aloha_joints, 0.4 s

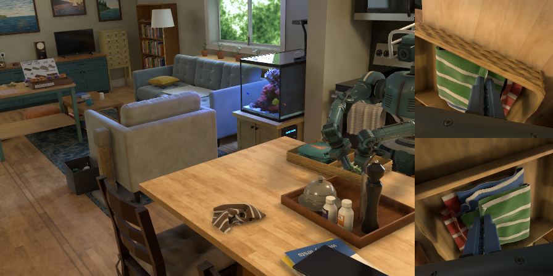R joints 88 -6 -112 24 131 -96 -63, 541 -17 51, -41 20 -89, -91 -4 41, 4. L joints 86 8 -98 41 116 -95 -54, 537 69 50, -39 -20 -90, 91 3 -41, 4. Torso joints 459. Base. Camera 2127 980 843, -58 -75 -33, -78 62 -5
[1.502, 0.148, -1.708, 0.720, 2.030, -1.656, -0.940, 0.03, 1.534, -0.099, -1.962, 0.413, 2.293, -1.673, -1.099, 0.03, 0.459, 0.000, 0.000, 0.000]

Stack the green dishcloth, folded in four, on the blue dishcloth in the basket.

[1.499, 0.144, -1.705, 0.710, 2.033, -1.662, -0.947, 0.13, 1.535, -0.097, -1.961, 0.416, 2.293, -1.672, -1.098, 0.13, 0.459, 0.000, 0.000, 0.000]
